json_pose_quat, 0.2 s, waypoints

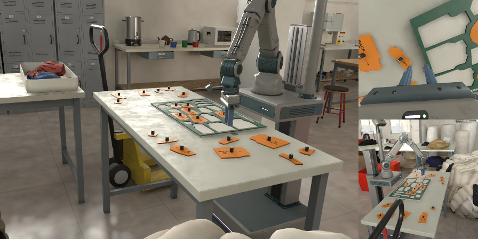R 459 255 886, -3 0 -100, -29 -96 1, 32. Base. Camera 1275 1430 1329, -43 -85 -30, -90 44 4
{"arm": {"position": [0.459, 0.255, 0.886], "rotation": [0.003, 0.989, -0.145, -0.017], "gripper": 0.032}, "base": [0.000, 0.000, 0.000]}

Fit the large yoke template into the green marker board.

{"arm": {"position": [0.480, 0.293, 0.878], "rotation": [0.000, 0.990, -0.140, -0.012]}}
